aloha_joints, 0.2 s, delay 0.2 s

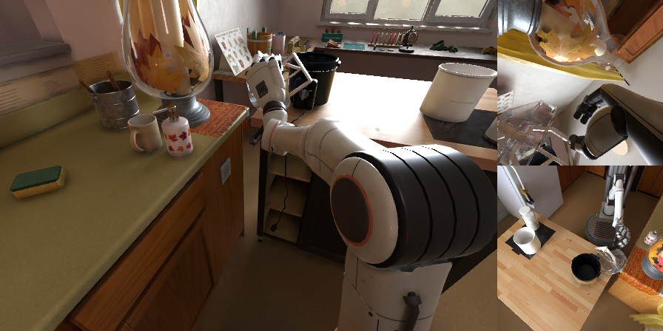R joints -9 12 106 22 -65 -35, 824 78 1093, 93 -37 2, 24 62 75, 36, tips 21 38 177, 33 95 178, 9 95 178, -14 57 94, -31 55 85. Torso joints 234. Base. Head 0 38. Camera 28 157 1314, 79 0 -62, 0 -100 0
[-0.154, 0.206, 1.845, 0.381, -1.130, -0.614, 0.26, 0.021, 0.038, 0.177, 0.033, 0.095, 0.178, 0.009, 0.095, 0.178, -0.014, 0.057, 0.094, -0.031, 0.055, 0.085, 0.234, 0.000, 0.000, 0.000, -0.002, 0.662]

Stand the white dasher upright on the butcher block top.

[-0.139, 0.253, 1.783, 0.357, -1.101, -0.608, 0.27, 0.021, 0.036, 0.177, 0.033, 0.095, 0.178, 0.009, 0.095, 0.178, -0.014, 0.057, 0.094, -0.030, 0.055, 0.085, 0.234, 0.000, 0.000, -0.001, -0.003, 0.662]
